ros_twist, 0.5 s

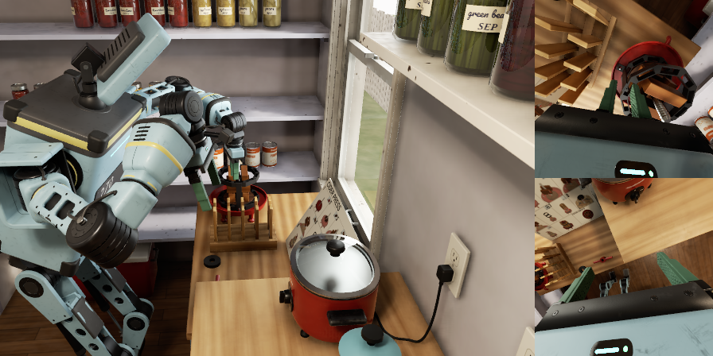R 443 -234 490, 26 0 -97, 0 -100 0, 110. L 403 393 218, -1 0 -100, -39 92 0, 24. Base. Camera 638 -1146 1004, -6 89 -46, 100 8 1

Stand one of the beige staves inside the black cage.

right_twist: {linear: {x: 0.000, y: 0.000, z: 0.000}, angular: {x: 0.00, y: 0.00, z: 0.00}}
right_gripper: {position: 0.110}
left_twist: {linear: {x: -0.054, y: -0.105, z: -0.010}, angular: {x: 0.00, y: 0.02, z: 1.26}}
left_gripper: {position: 0.027}
cmd_vel: {linear: {x: 0.000, y: 0.000}, angular: {z: 0.000}}
